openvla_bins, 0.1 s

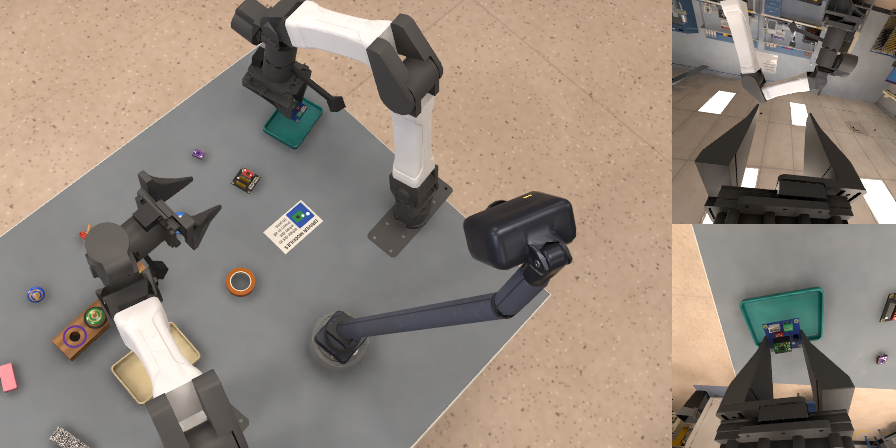R -82 -227 1605, -14 38 91, -47 79 -40, 41. L -209 -42 1280, 69 -64 34, -71 -68 18, 62. Camera 1422, 13 -41 -90

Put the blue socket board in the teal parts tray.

128 129 129 127 129 128 105 128 128 128 128 128 128 211
